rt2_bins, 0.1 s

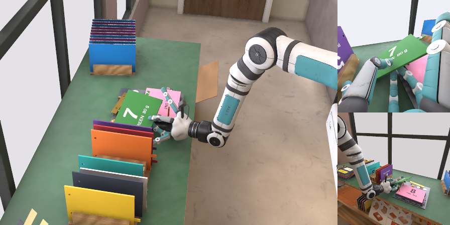R 697 -314 65, 97 -23 -12, -23 -52 -83, 19, tips 0 -17 147, 113 -37 129, 10 14 147, -10 14 147, -113 -36 129. Base. Camera 462 920 1076, 11 -78 -61, -98 -19 6

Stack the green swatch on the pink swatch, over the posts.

0 128 128 128 128 128 128 228 128 130 129 128 128 128 127 127 128 129 127 128 128 128 128 128 128 128
